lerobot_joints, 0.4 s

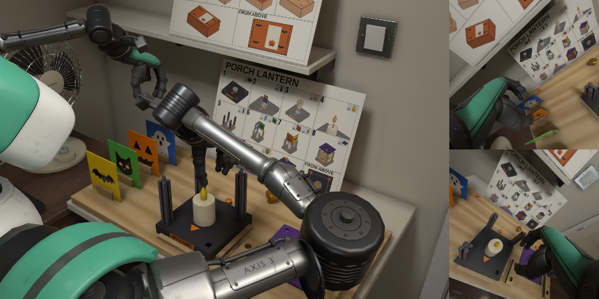R joints 99 37 -77 120 -120 96 -99, 470 -46 1048, 2 1 -100, 100 -5 2, 40, tips 14 19 125, 24 74 126, 6 75 125, -10 41 66, -22 40 58. L joints 127 55 -104 100 82 -71 45, 574 227 1106, 0 1 -100, -100 2 0, 40, tips 15 -19 124, 24 -74 125, 7 -74 125, -10 -41 66, -21 -39 59. Torso joints 241. Base. Camera -119 -508 1556, 69 51 -52, 59 -81 0
{"right_j1.pos": 99.2, "right_j2.pos": 36.8, "right_j3.pos": -77.2, "right_j4.pos": 119.7, "right_j5.pos": -119.8, "right_j6.pos": 96.3, "right_j7.pos": -99.3, "right_grip.pos": 42, "right_thumb_x.pos": 14.5, "right_thumb_y.pos": 19.1, "right_thumb_z.pos": 125.0, "right_index_x.pos": 23.7, "right_index_y.pos": 74.2, "right_index_z.pos": 126.0, "right_middle_x.pos": 6.4, "right_middle_y.pos": 74.6, "right_middle_z.pos": 125.4, "right_ring_x.pos": -10.3, "right_ring_y.pos": 40.5, "right_ring_z.pos": 65.7, "right_little_x.pos": -21.6, "right_little_y.pos": 39.6, "right_little_z.pos": 58.3, "left_j1.pos": 127.1, "left_j2.pos": 55.5, "left_j3.pos": -103.7, "left_j4.pos": 99.6, "left_j5.pos": 82.5, "left_j6.pos": -70.9, "left_j7.pos": 44.7, "left_grip.pos": 41, "left_thumb_x.pos": 14.8, "left_thumb_y.pos": -19.4, "left_thumb_z.pos": 124.4, "left_index_x.pos": 24.0, "left_index_y.pos": -74.1, "left_index_z.pos": 125.5, "left_middle_x.pos": 6.7, "left_middle_y.pos": -73.9, "left_middle_z.pos": 125.2, "left_ring_x.pos": -10.3, "left_ring_y.pos": -40.5, "left_ring_z.pos": 66.1, "left_little_x.pos": -21.1, "left_little_y.pos": -39.0, "left_little_z.pos": 59.3, "t1.pos": 240.6, "forward.pos": 0.0, "left.pos": 0.0, "turn_left.pos": 0.0}

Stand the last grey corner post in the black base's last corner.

{"right_j1.pos": 94.4, "right_j2.pos": 55.0, "right_j3.pos": -72.8, "right_j4.pos": 122.7, "right_j5.pos": -118.3, "right_j6.pos": 88.6, "right_j7.pos": -113.6, "right_grip.pos": 42, "right_thumb_x.pos": 14.6, "right_thumb_y.pos": 18.7, "right_thumb_z.pos": 125.0, "right_index_x.pos": 23.7, "right_index_y.pos": 74.0, "right_index_z.pos": 126.0, "right_middle_x.pos": 6.4, "right_middle_y.pos": 74.8, "right_middle_z.pos": 125.4, "right_ring_x.pos": -10.4, "right_ring_y.pos": 40.5, "right_ring_z.pos": 65.6, "right_little_x.pos": -21.2, "right_little_y.pos": 39.1, "right_little_z.pos": 59.2, "left_j1.pos": 126.9, "left_j2.pos": 55.5, "left_j3.pos": -103.9, "left_j4.pos": 99.7, "left_j5.pos": 82.3, "left_j6.pos": -70.8, "left_j7.pos": 44.8, "left_grip.pos": 42, "left_thumb_x.pos": 14.9, "left_thumb_y.pos": -18.8, "left_thumb_z.pos": 124.3, "left_index_x.pos": 24.0, "left_index_y.pos": -74.8, "left_index_z.pos": 125.4, "left_middle_x.pos": 6.7, "left_middle_y.pos": -74.0, "left_middle_z.pos": 125.2, "left_ring_x.pos": -10.3, "left_ring_y.pos": -40.6, "left_ring_z.pos": 66.2, "left_little_x.pos": -20.7, "left_little_y.pos": -39.0, "left_little_z.pos": 59.2, "t1.pos": 241.9, "forward.pos": 0.0, "left.pos": 0.2, "turn_left.pos": 0.0}
